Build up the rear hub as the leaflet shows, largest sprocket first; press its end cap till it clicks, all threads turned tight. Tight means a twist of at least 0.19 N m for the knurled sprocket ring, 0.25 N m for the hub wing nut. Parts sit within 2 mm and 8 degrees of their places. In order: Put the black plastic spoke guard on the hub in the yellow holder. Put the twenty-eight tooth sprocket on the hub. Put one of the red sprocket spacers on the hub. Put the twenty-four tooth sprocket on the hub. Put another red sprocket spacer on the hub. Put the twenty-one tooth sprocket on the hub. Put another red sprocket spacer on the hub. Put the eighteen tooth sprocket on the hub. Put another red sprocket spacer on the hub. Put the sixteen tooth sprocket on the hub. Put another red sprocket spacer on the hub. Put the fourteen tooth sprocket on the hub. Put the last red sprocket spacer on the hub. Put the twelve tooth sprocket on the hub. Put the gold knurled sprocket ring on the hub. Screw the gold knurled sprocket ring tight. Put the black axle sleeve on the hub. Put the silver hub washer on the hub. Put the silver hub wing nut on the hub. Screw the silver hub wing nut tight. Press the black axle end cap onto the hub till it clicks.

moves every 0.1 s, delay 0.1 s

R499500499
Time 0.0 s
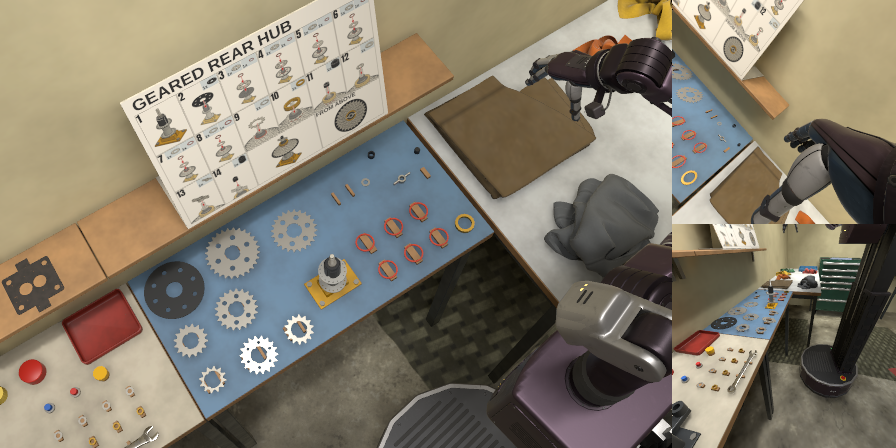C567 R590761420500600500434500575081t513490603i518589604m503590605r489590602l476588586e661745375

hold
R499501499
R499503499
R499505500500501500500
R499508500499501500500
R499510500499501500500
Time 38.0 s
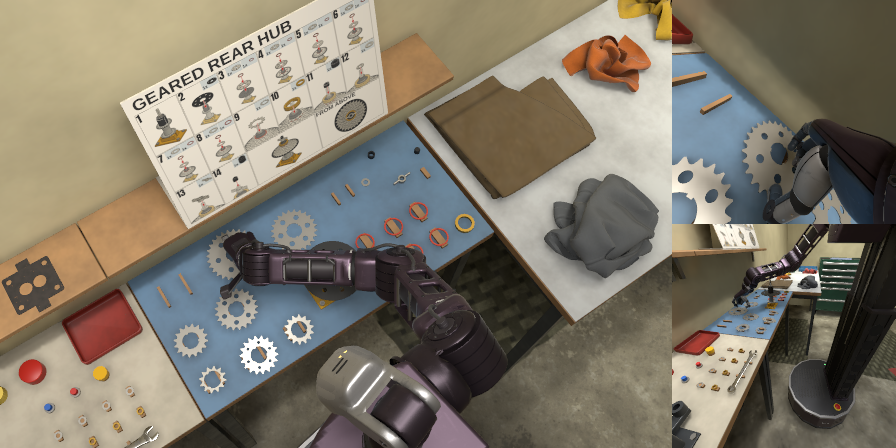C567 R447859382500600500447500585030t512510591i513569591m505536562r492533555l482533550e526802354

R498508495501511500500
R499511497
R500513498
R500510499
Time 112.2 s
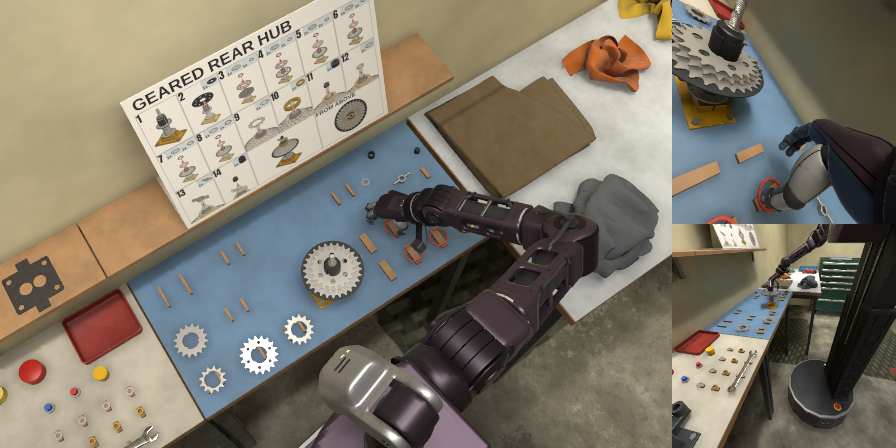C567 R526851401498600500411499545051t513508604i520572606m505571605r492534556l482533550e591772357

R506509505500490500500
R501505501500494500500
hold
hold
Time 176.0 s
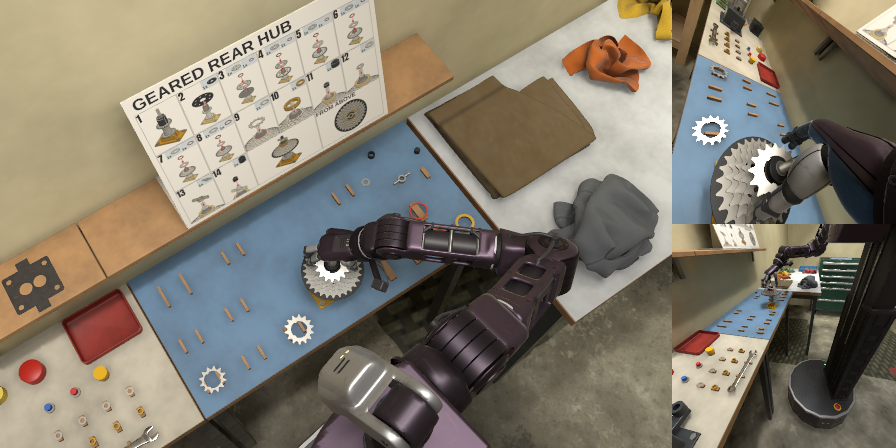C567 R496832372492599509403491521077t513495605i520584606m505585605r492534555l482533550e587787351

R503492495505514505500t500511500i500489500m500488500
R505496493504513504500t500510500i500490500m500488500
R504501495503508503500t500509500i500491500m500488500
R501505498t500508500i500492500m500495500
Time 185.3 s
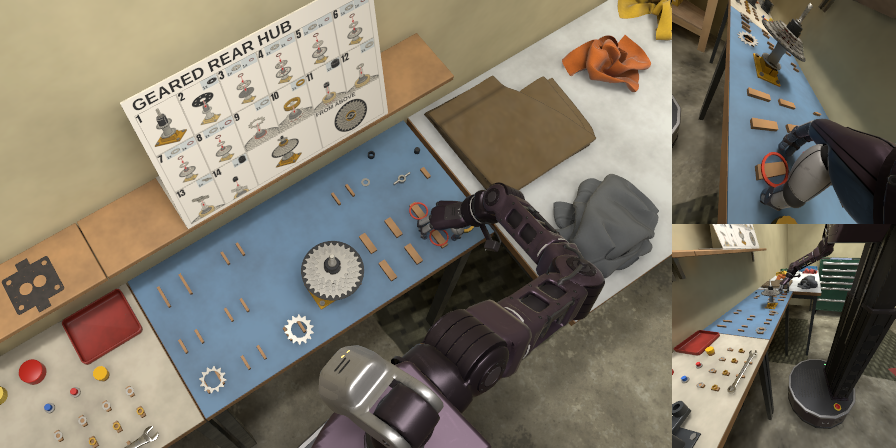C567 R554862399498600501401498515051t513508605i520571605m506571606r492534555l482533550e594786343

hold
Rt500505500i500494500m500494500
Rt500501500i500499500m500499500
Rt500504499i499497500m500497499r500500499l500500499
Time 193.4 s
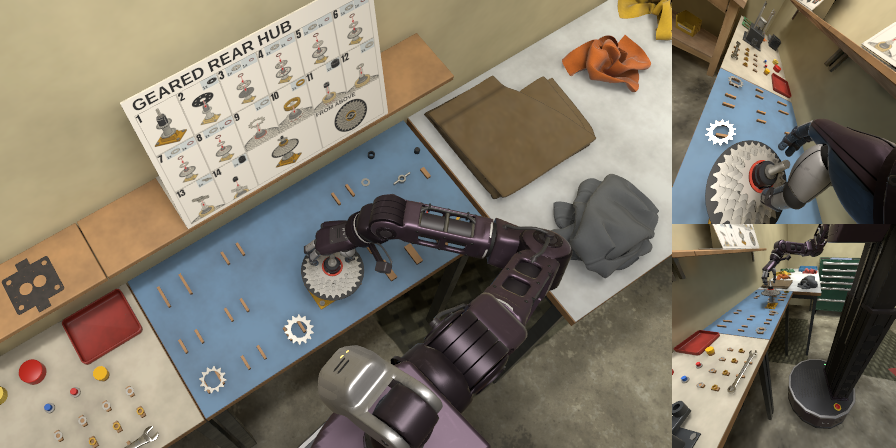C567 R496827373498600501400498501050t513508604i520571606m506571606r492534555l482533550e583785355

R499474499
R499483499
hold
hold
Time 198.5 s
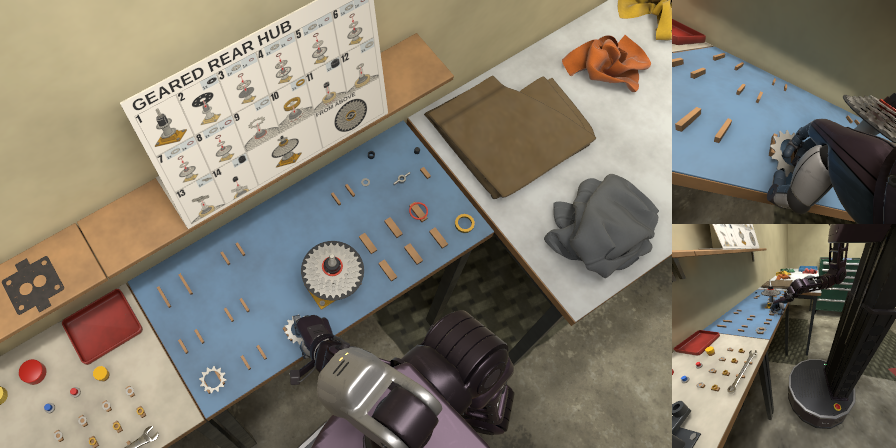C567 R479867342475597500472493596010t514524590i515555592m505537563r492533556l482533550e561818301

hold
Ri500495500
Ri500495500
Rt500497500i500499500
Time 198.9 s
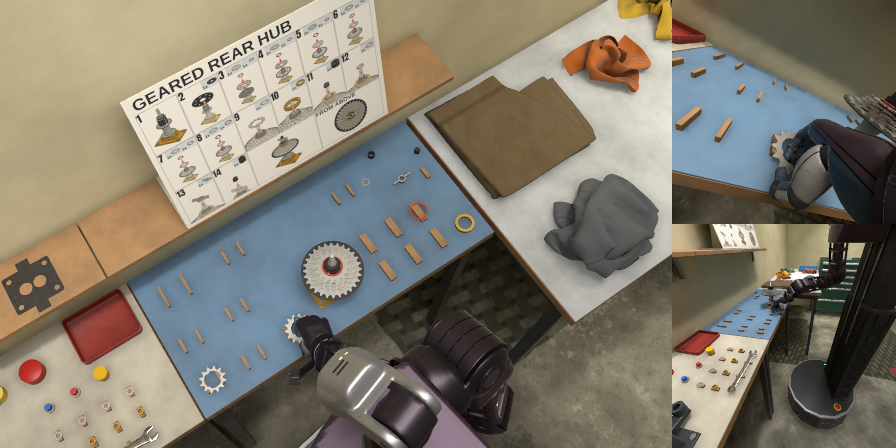C567 R479867342475597499472493596003t514528590i515551592m505537563r492533556l482533550e561818301

Rt501501498i501496497m500500498r500500499
Rt501507496i502492495m500500497r500500498l500500498
Rt501510495i502490494r500500497
Rt500505498i500495498m500500497
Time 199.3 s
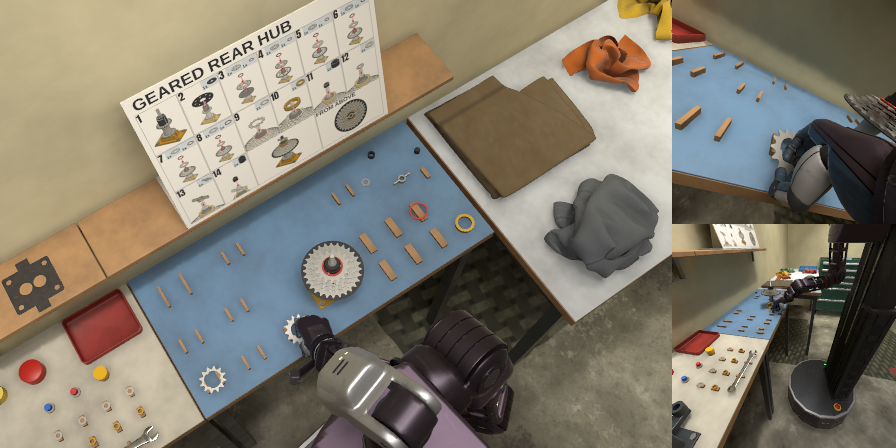C567 R479867342476597499472494596002t515528589i516548590m505537561r492533555l482533549e561818301

R499500500501500500500t500504499i500497500r500500498l501500498
Ri500498500m500500497r500500498
Rr500500498l501500498
Rm500500497r500500498l500500498
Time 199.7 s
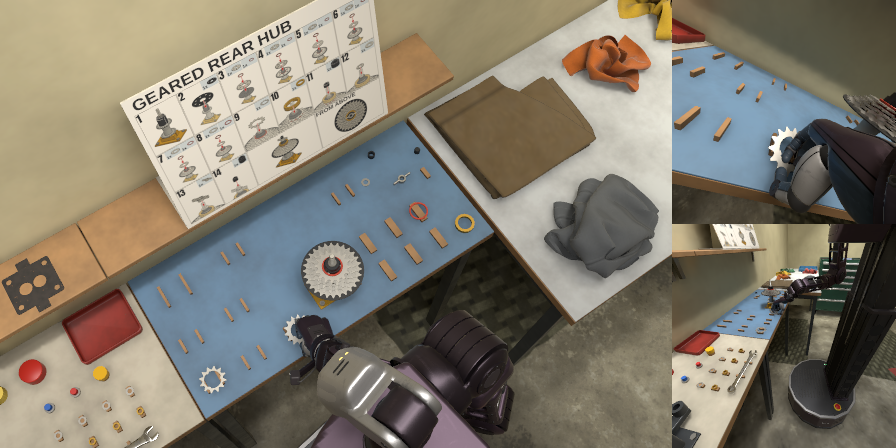C567 R479867342476597500472493596001t514528590i516547591m505537558r492533552l483533547e561818301

R499500500t501505498r500500498
R499497500t501506497i501496499m500500498r500500498l500500498
R499492500500499499500t501505497i500497499m500500498l500501499
R499486500501493499500r499501499l500501499e508499513
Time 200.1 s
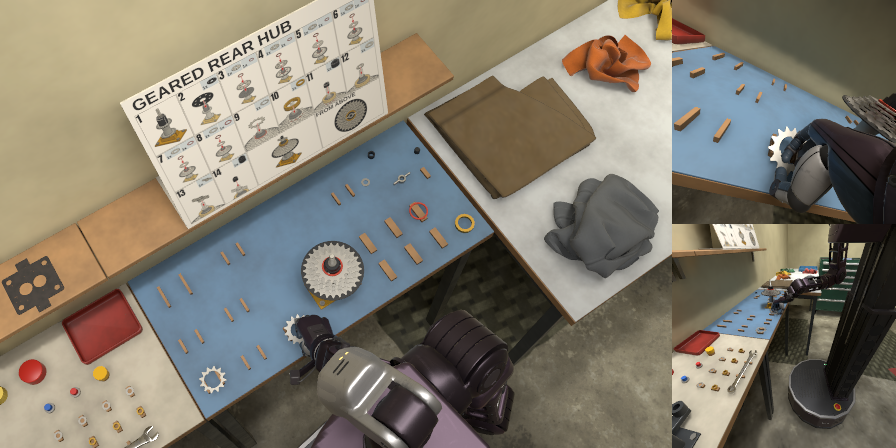C567 R479866342476597500472493596001t514528590i516547591m505537555r492533549l483533544e561818301

R499480500502488498500m500501498e512497522
R499471501502485497500r500501499l500501499
R500463502502484497500
R501454504502482497500t501506497i501496498r500501499
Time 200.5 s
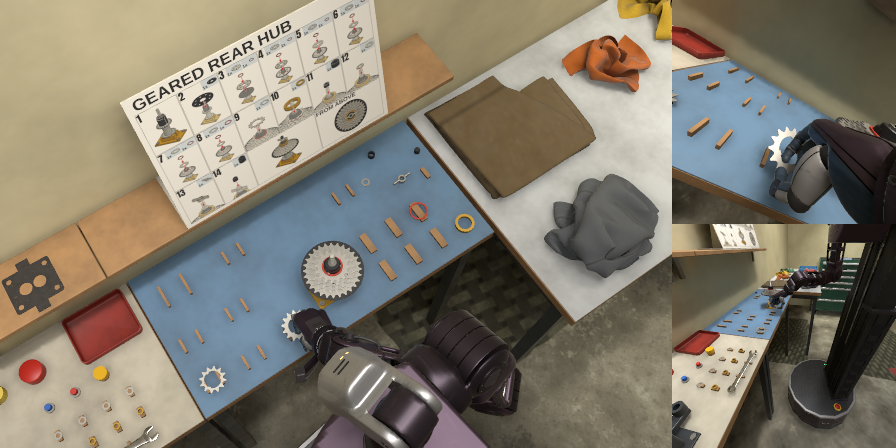C567 R479856343479598499456492589002t514528590i516547591m505538553r492534548l482534543e565817308

R503448506503482497500t501507497i501495498
R508446512503482497500t501508496i501494497r499501499l500501500e511485548
R513448518502482497500t501510495i501493497
R519454526502481496500t502511494i502493496r500501499
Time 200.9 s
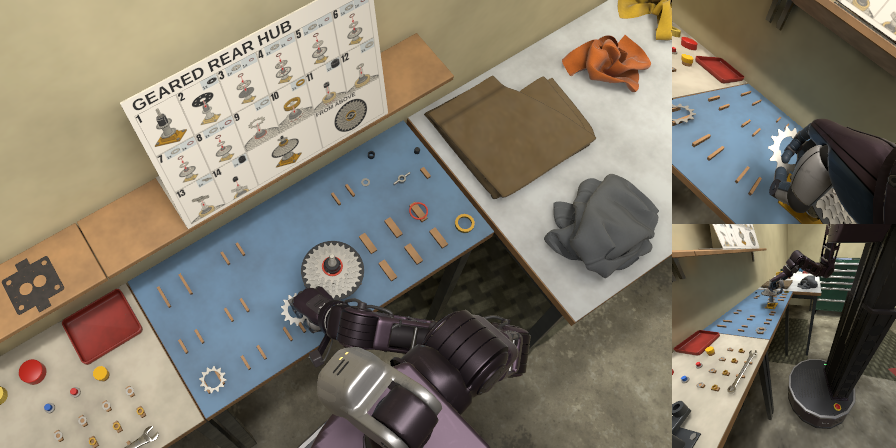C567 R482835346484599498434491575002t514528590i516546591m505538552r491535547l482535543e570813324

R524462532503481496500i502492496
R528471537503481497500t502513493i501490496r500501500
R529480538502482497500
R525491533502484497500t501513493i498492496
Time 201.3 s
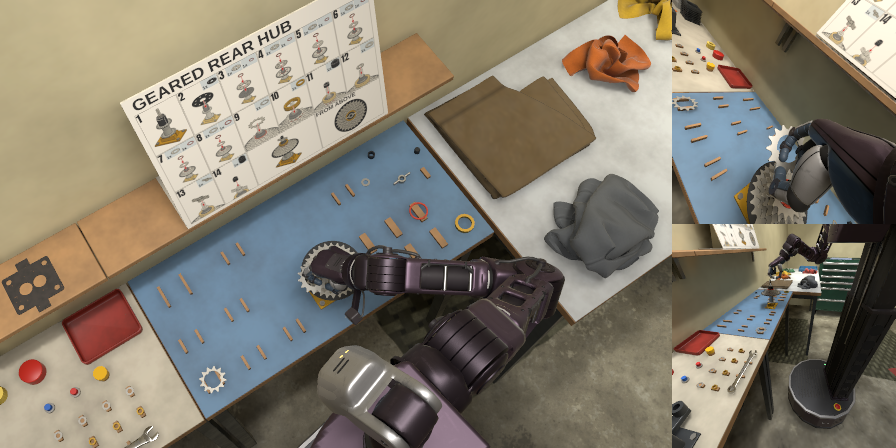C567 R493821360489599498416492553001t515528591i520545591m505538552r492536547l482535543e582795346

R519500526502486498500t502515491i498491495
R512507517502487498500
R507510511502488498500i501492496
R504513506501491498500
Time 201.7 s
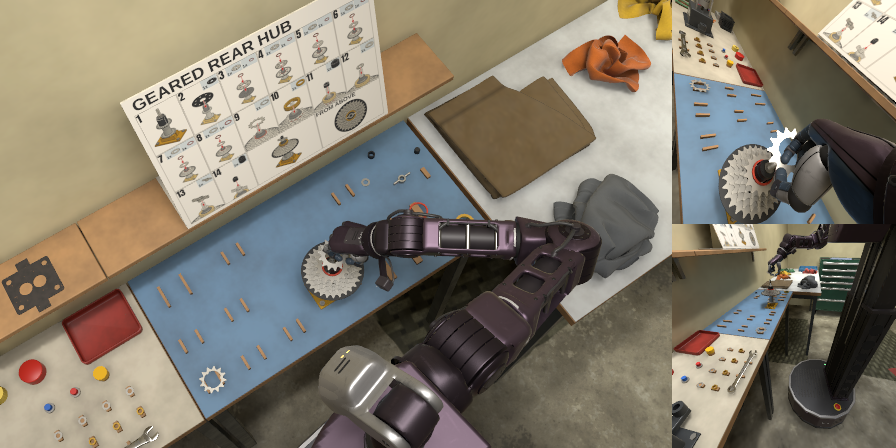C567 R501821370493600499406494535001t514528591i516545591m505538552r491536547l482535543e592775354

R502513503501495499500t503511493i501495498
R500508500t503508495i500498500
hold
R499500499
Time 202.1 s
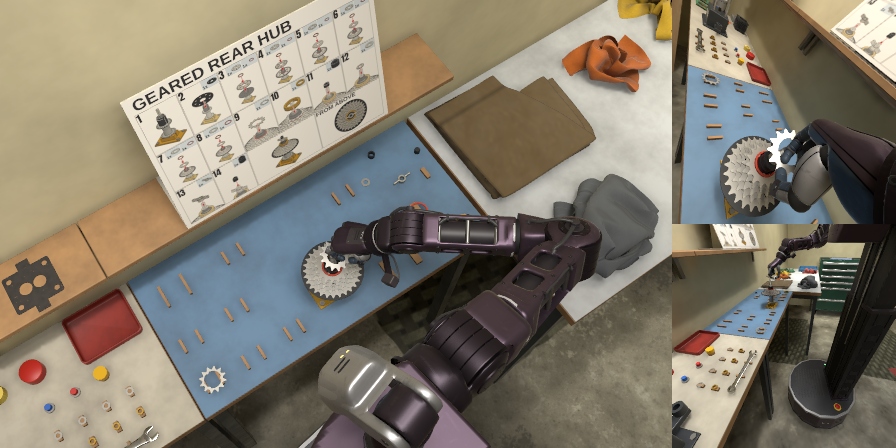C567 R502826371494600500404495528001t514528591i515547592m505538552r491536547l482535543e592773355

Rt502506497
hold
Rt501505498m500500502r500499501l500499501
R499501499500499503500
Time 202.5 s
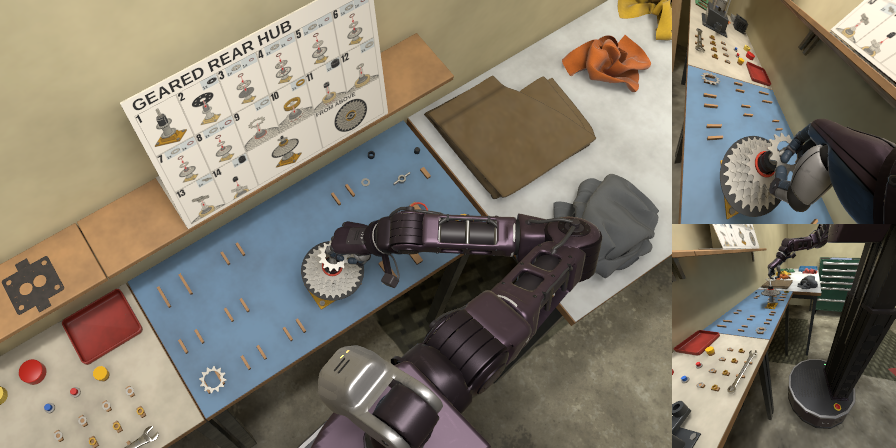C567 R502826371494600500404495528001t515529590i515548593m505538553r491536547l482535543e592774355

R500502499499499510500
R501503498499499514500
R501504498499499516500
R501504499499499516500
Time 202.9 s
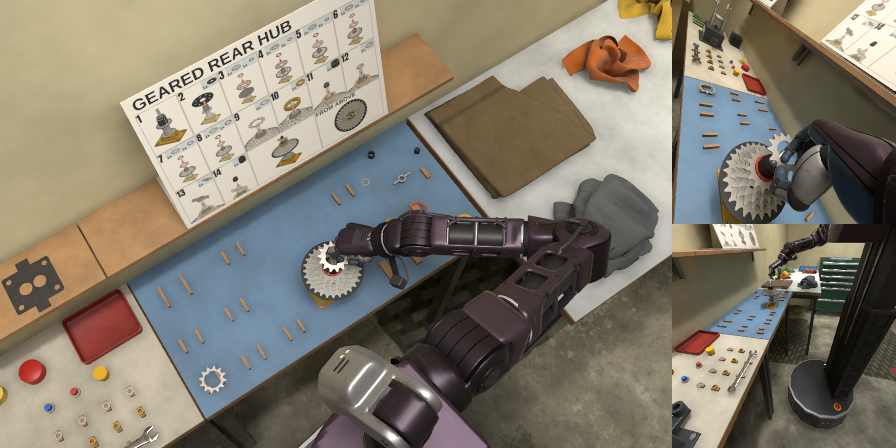C567 R502826371480598499406481527001t515529590i515548593m505538554r492535548l482535544e595771353

R501504499499499516500
R501506499500499513500
R500510499
R499512499
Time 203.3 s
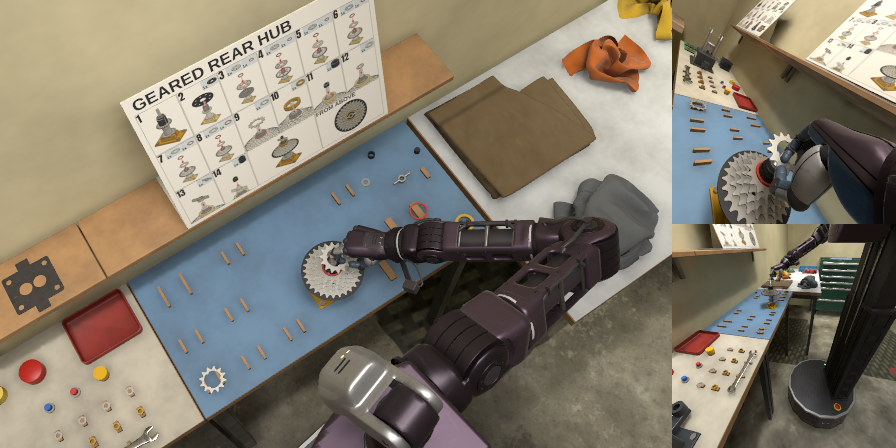C567 R502829370461592498411463526001t515529590i515548593m505538554r492535548l482535544e598767353

R499513499
R499511499t501504498i501495497m500499501r500500501l501500501
R498509500
R498507500m500499502r500500502
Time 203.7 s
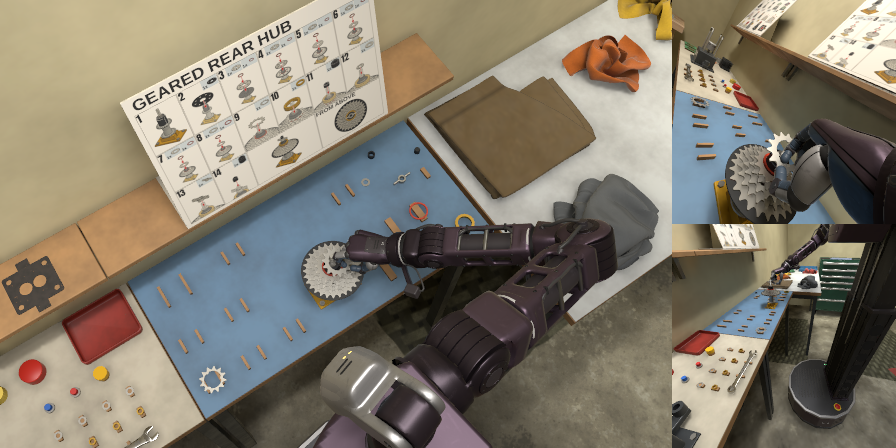C567 R503833370460592498411462526001t515529590i515547593m505537555r492535549l482534544e596769353

R497507500l500499501
R497506500t500503499i500498499
R497506500t501500500i500499500m500500499r500500499l500500499
R496503500t500497500i500502500l500501499
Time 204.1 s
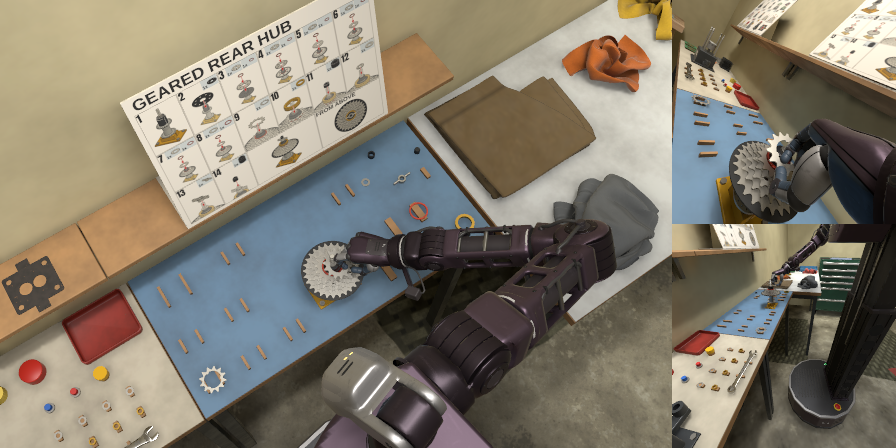C567 R503835370459591498412461526001t515528590i515547593m505536556r492535550l482534545e596770353

Rt500495500i499505499
Rt500494500i499509499m500500501r500500501l500500501
Rt500499500i499510499m500501503r500499504l500499503
Ri499510499m500500504
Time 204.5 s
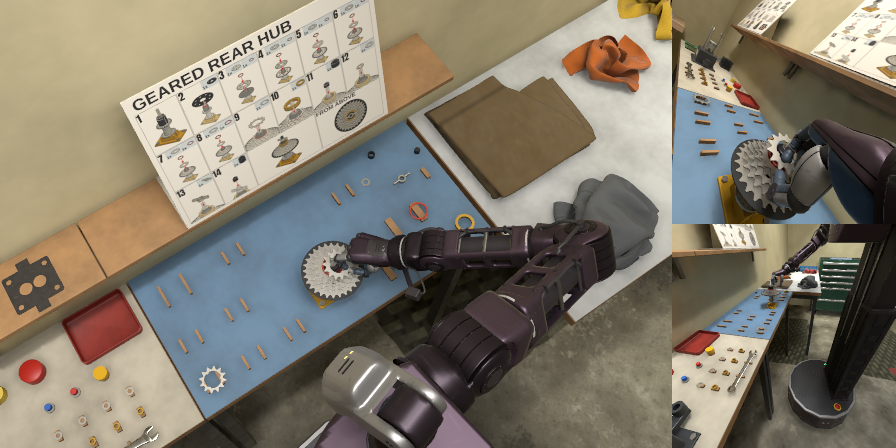C567 R504836370459591498411461526007t515523590i515549591m505536556r492535550l482534545e596770353

Ri499510500m500500503r500499504l500500502
R494498501i499510501m500501503r500500502l500500501
R495498501i499510501m500500502r500500502l500500501
R495498501i499510501m500500502l501499502
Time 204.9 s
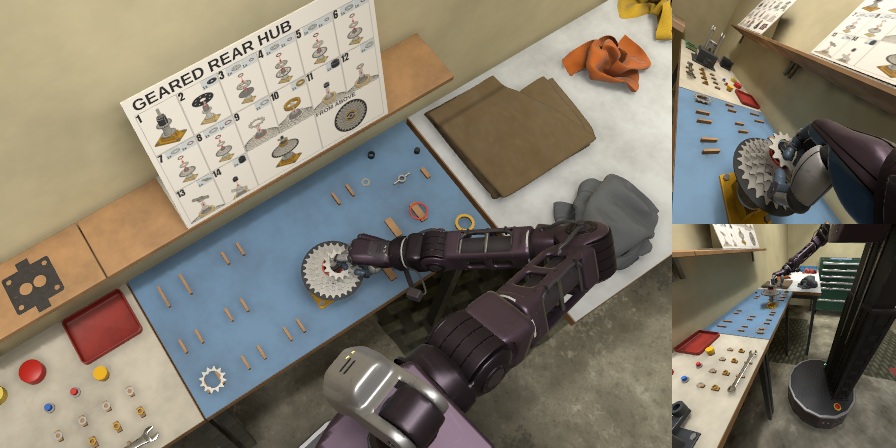C567 R504836370460591498411461526006t515525590i515551590m506537560r492534554l481534548e596770353

R495498501i499510501l501499502
R495494500500501498500m500500502
R495487500502501496500i499509501
R495482499503501494500i499509502
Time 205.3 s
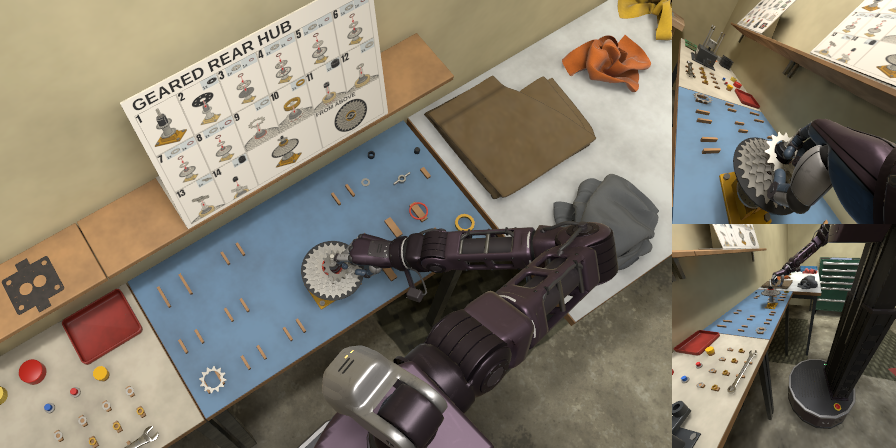C567 R504836370460592499411462527008t515525590i515554591m506537562r492534555l482533550e597771352

R497482499503501493500i499507502
R502482499504502493500
R509481498505503492500i499504501
R512485498504502492500i500497500
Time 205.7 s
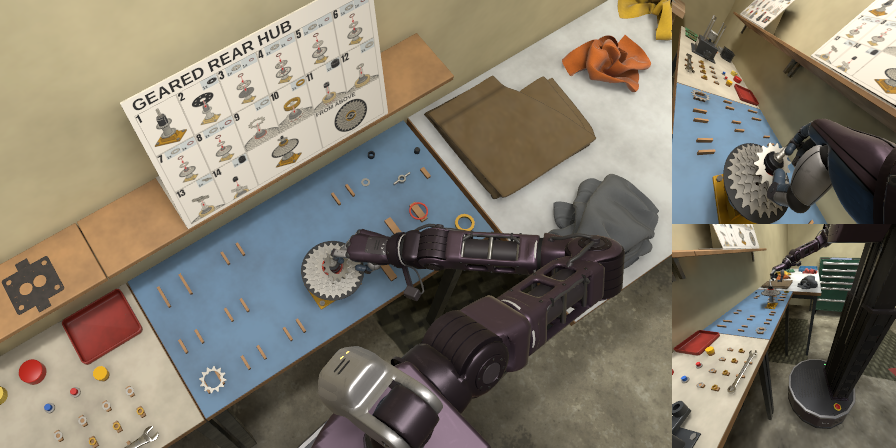C567 R505828369468595505409468526012t515525590i514561593m506537563r492534555l482533550e600772347

R507492498i501493499
Ri501493499
hold
hold
